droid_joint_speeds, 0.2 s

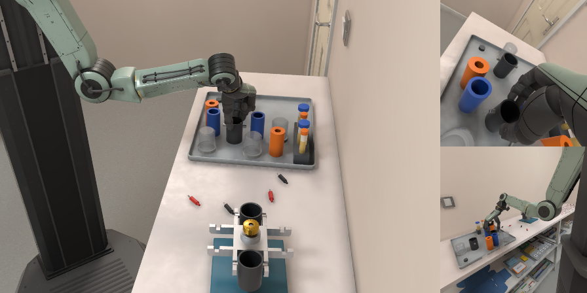R joints -54 15 89 33 -86 -61, 290 490 84, 0 0 -100, -47 88 0, 46, tips 20 22 149, 31 87 150, 8 87 150, -13 48 78. Torso joints 816. Base. Camera 1317 -233 883, -68 44 -58, 54 84 0

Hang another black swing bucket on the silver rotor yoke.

[0.00, 0.02, 0.15, 0.00, -0.14, 0.09, 0.74, 0.001, 0.025, -0.010, 0.000, -0.014, -0.006, -0.004, -0.012, -0.006, 0.000, 0.000, -0.008, 0.000, 0.000, 0.000, 0.00]
